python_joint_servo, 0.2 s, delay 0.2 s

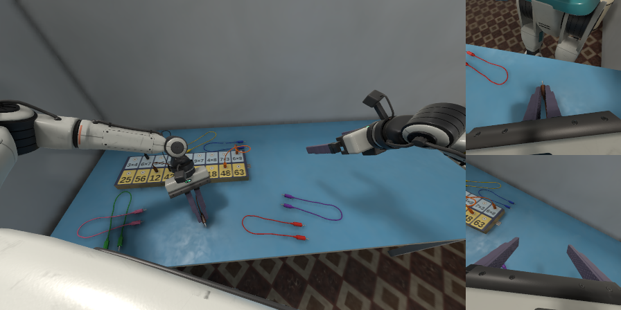R joints 80 56 -81 109 -119 58 -158, 594 -201 227, 61 24 -76, 54 -82 18, 128. L joints 84 51 -116 104 114 -61 -101, 315 170 49, -39 -35 -85, -65 76 -1, 12. Torso joints 371. Base. Head 14 48. Camera 146 19 588, 65 16 -74, 24 -97 0
right.servo_j([1.393, 0.975, -1.418, 1.897, -2.072, 1.011, -2.764])
right.gripper.move(0.128)
left.servo_j([1.469, 0.887, -2.027, 1.813, 1.997, -1.073, -1.756])
left.gripper.move(0.012)
torso.move(0.371)
base.move(0.000, 0.000, 0.000)
head.move(0.246, 0.839)

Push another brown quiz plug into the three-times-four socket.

right.servo_j([1.389, 0.975, -1.421, 1.896, -2.077, 1.007, -2.762])
left.servo_j([1.712, 1.137, -2.052, 2.031, 1.713, -1.177, -1.666])
left.gripper.move(0.000)
torso.move(0.373)
